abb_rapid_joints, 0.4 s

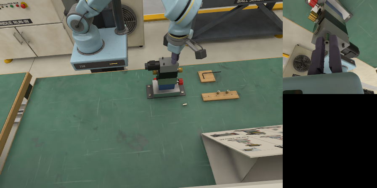R joints -83 49 -69 81 17 96 114, 443 412 221, 0 1 -100, 78 -63 -1, 9. Torso joints 472. Base. Camera 873 286 654, -56 -1 -83, 6 100 -5
MoveAbsJ [-82.7,48.7,-68.5,81.2,16.6,96.0,113.7], vmax, fine, tool0;
g_MoveTo 9.3;
Set_torso [472.3];
Set_base [0.0,0.0,0.0];

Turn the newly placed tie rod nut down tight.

MoveAbsJ [-77.6,43.3,-55.5,80.0,9.9,89.2,78.7], vmax, fine, tool0;
g_MoveTo 24.3;
Set_base [0.0,-0.2,0.0];
